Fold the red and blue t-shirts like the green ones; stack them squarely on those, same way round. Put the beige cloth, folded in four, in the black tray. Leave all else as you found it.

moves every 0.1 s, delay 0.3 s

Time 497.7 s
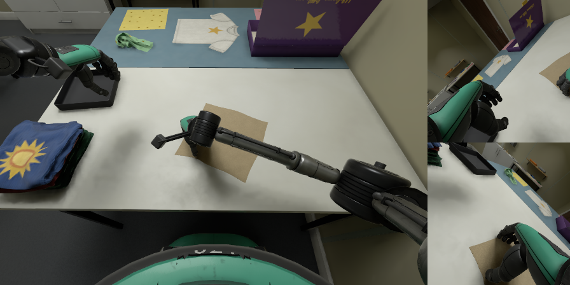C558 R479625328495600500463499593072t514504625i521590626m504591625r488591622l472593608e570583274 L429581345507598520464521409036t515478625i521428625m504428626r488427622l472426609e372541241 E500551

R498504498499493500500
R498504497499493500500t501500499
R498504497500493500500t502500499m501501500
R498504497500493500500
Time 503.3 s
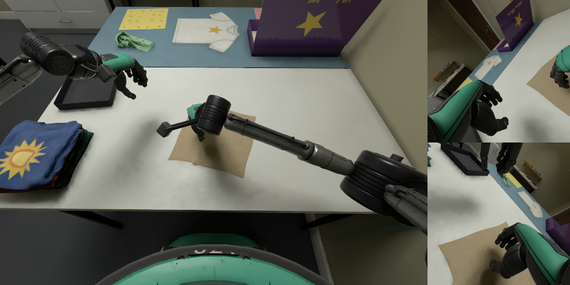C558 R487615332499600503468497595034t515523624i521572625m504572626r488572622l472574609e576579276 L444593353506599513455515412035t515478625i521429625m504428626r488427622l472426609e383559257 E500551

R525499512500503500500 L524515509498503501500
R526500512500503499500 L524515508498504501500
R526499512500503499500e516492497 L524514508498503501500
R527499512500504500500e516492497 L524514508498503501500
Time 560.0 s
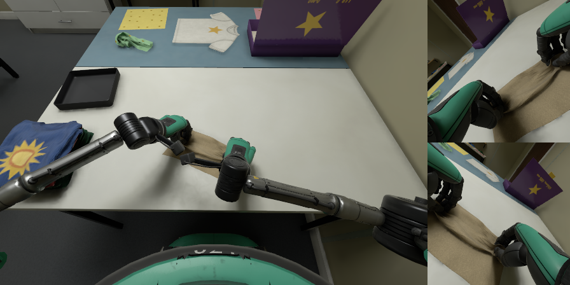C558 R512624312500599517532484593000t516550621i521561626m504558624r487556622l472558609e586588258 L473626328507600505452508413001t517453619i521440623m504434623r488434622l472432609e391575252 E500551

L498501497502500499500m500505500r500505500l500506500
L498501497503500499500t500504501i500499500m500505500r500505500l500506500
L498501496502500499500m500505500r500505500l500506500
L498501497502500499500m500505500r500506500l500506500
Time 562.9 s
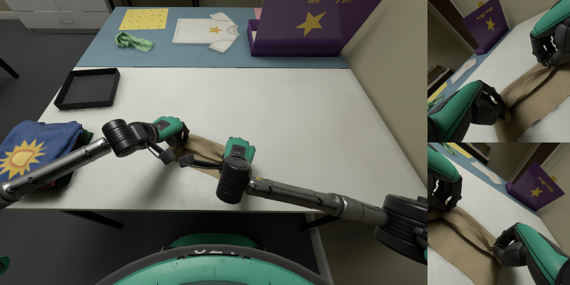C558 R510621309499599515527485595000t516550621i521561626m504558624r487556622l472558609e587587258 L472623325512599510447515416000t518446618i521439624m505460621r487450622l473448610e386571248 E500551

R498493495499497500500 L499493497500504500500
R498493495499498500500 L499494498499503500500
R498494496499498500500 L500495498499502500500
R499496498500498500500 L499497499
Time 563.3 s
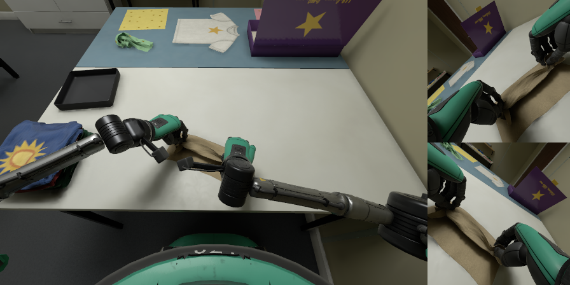C558 R510618308499599516523485596000t516550621i521561626m504558624r487556622l472558609e588586259 L471620324512599509444515419000t518446618i521439624m505460621r487451622l473449610e385569248 E500551

hold
L500499500
hold
hold
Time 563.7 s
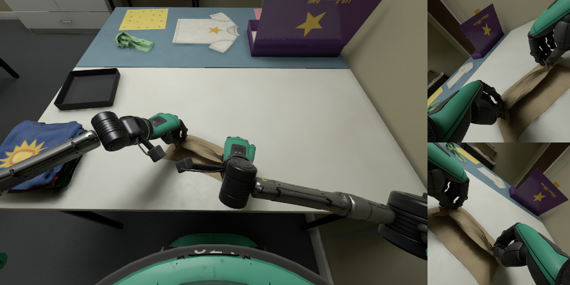C558 R509616306498599515520486597000t516550621i521561625m504558624r487556622l472558609e589585259 L471618324513599508442514420000t517446618i521439624m505460621r487451622l473449610e384567248 E500551

hold
R500501500498500501500 L500501500499500501500
R500503501497501501500 L500502500498500501500
R501504502496501501500 L501503501497499502500
R501504503495501501500 L501504501496499503500
R502505503495501501500 L501505501495499503500
R502506503494501501500 L501505501495499504500
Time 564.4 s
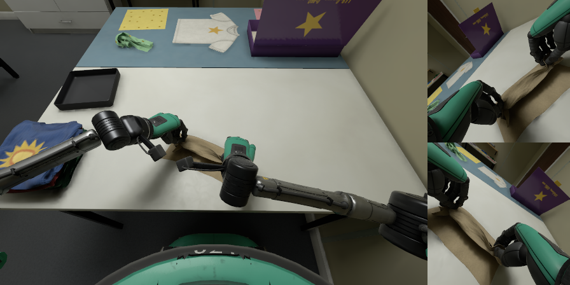C558 R509617306498599513521488597000t516550621i521561625m504558624r487556622l472558609e589586259 L471619324512599507442512420000t517446618i521439624m505460621r487451622l473449610e384567249 E500551

R501506503494501502500 L501505502495499504500
R501505503494501502500 L501504502495499504500
R501505503495501501500 L500505501495499503500
R501505503495501501500 L501504501496499503500
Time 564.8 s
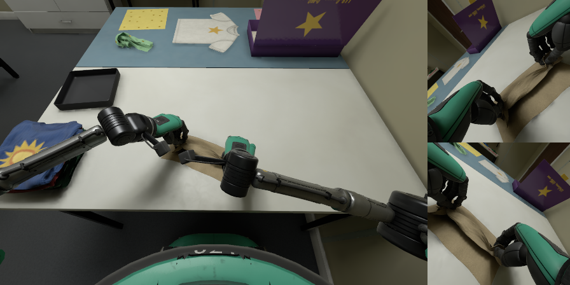C558 R510619307496600506522495597000t516550621i521561626m504558624r487556622l472558609e588586259 L471621324507600501443505418000t517446618i521439624m505460621r487451622l473449610e386569252 E500551

R501504503496501501500 L500504501496499503500
R501503502496501501500 L500503501497500502500
R501502501
hold
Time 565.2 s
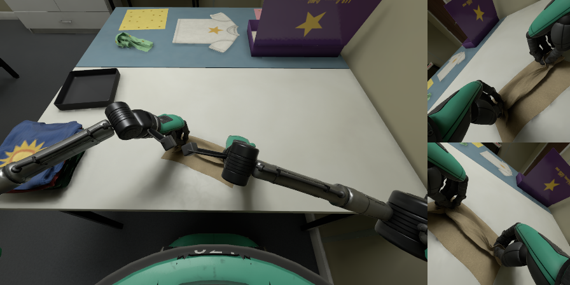C558 R510621308494600498524503597000t516550621i521561626m504558624r487556622l472558609e588586259 L471623324503600494444497417000t517446618i521439624m505460621r487451622l473449610e389571255 E500551

hold
hold
R500499499499500500500t502516492i499485495m500497499r500502500l500501500 L500500499499500501500t500493496i499511496m500498501r500498500l499498500
R500499498t501497499i500497498m500505500r500509501l500508501 L499500498t499509503i499501499m499486504r500493500l498489501
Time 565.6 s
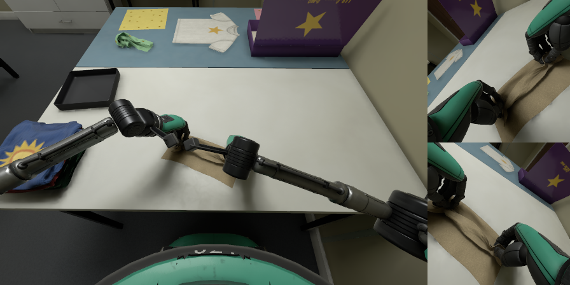C558 R510622309493600494524507597000t516550621i521561626m504558624r487556622l472558609e588586259 L471624324501600491444493417000t517446618i521439624m505460621r487451622l473449610e390571256 E500551

R499499497498500500500t500476503i500509499m500514501r500513500l500512501 L499499497498500501500t498529507i500490501m498468507r500482501l499480501
R499500497498500501500t500469504i500514500m500516502r500516500l500515500 L498499497498500501500t498529506i500486501m499468505r500479500l501478500
R499499497498499501500t499471503i500515501m500512501l501508499 L498499497498500501500t498528503m500482500r500485500l501486499
R499499497498499501500t499486501i500507501r500507500l501508499 L498500498498500501500t499514500m501491498r500491499l502493499
R499499497498500500500 L499499498498500501500r500494499l501496499
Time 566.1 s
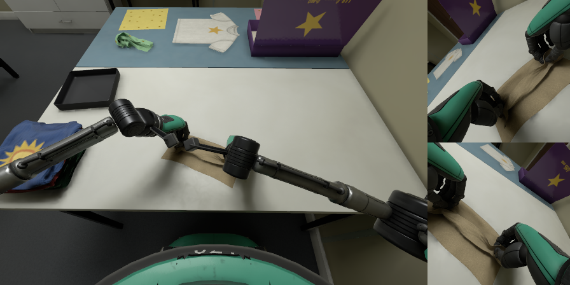C558 R510622308493600493524509597003t516545621i521562625m504564624r487564622l472565610e587586259 L471624324500599490444492418000t517454621i521437624m504447625r487443622l471439611e390571256 E500551

R499500497498500500500 L499499498498500502500t500502500m500497500
R499500497498500500500 L499499497r500498500
R500499497498500501500 L499500497499500501500
R500499497498500501500 L498500497498500501500
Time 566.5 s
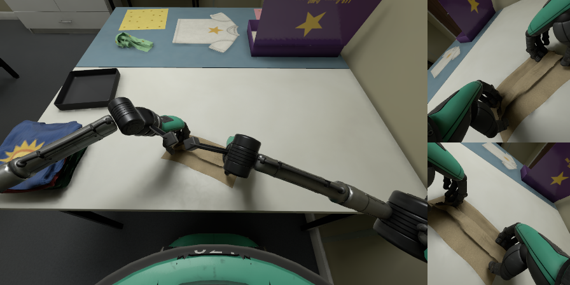C558 R510622307492599490524512596042t515518625i521575626m504575625r487575622l473577609e587586259 L470623323498599487444488418041t515481624i521425625m504425625r487426622l473424610e390571257 E500551

R500499497498500501500 L498500498498500501500
R499500497498500500500 L498499498498500502500
R499500497498500500500 L499499498
R499500498 L499499498499500501500
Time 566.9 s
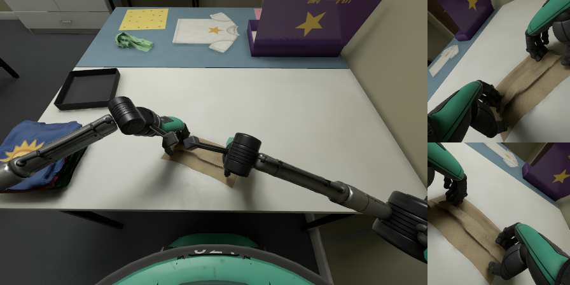C558 R509622306491599487523514596043t515518625i521575626m504576625r487576622l473578609e587586259 L469623321497599485444486418042t515481624i521425625m504425625r487424622l473422609e390571257 E500551

hold
hold
hold
R500500501499500500500 L500501500501500500500
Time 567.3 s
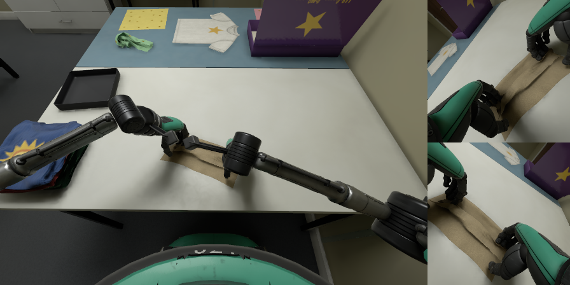C558 R509622304491598485523517596043t515518625i521575626m504576625r487576622l473578609e587587259 L469623321495598483445483418042t515481624i521425625m504425625r487424622l473422609e390570257 E500551

L501502500503500500500
R500501501499500500500e500498504 L501503500505500500500
R500501501499500499500 L500503500506500500500
R501501502498500499500 L500504500506500500500
R500501502 L501504500506500500500e496498495
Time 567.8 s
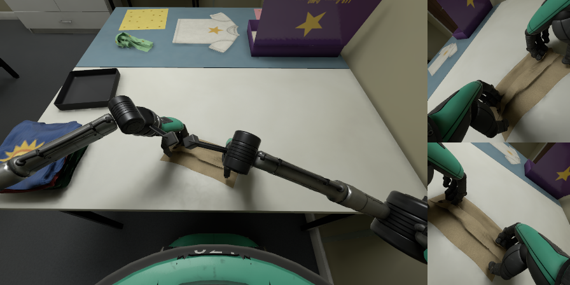C558 R509622305491598484523518596043t515518625i521575626m504576625r487576622l473578609e587587259 L469624321495599486445485418042t515481624i521425625m504425625r487424622l473422609e390571256 E500551

R500502502499500499500 L501504500506500500500
R500502501499500499500 L500504500506501500500
R500501501499500499500 L500504499505501500500
R500500501 L500503500504500500500
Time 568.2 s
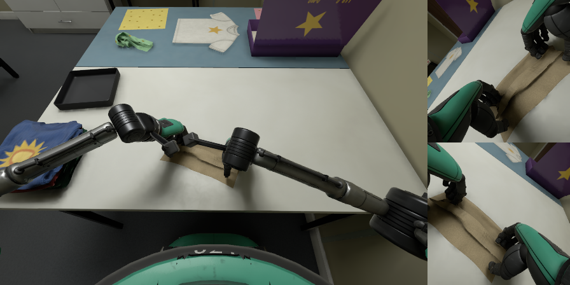C558 R509622305492598482524519595043t515518625i521575626m504576625r487576622l473578609e586586260 L469625321495600494445492417042t515481624i521425625m504425625r487424622l473422609e388570254 E500551

R500500501499500500500 L500503500502500500500
L500503500501500500500
hold
hold
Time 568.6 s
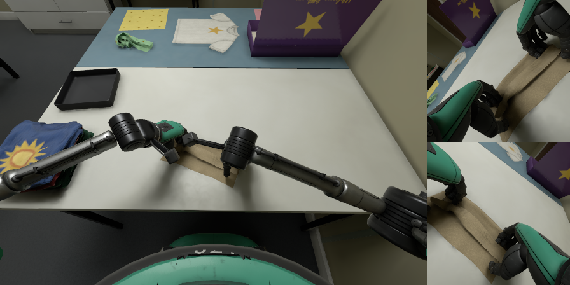C558 R509623306493598481524520595043t515518625i521575626m504576625r487576622l473578609e586586261 L469626322495600501444498417041t515481624i521426625m504425625r487424622l473422609e388570253 E500551

R500500499 Li501498501
R499499498499500500500 Li501497501
R499499497498500500500
R498499497497500500500
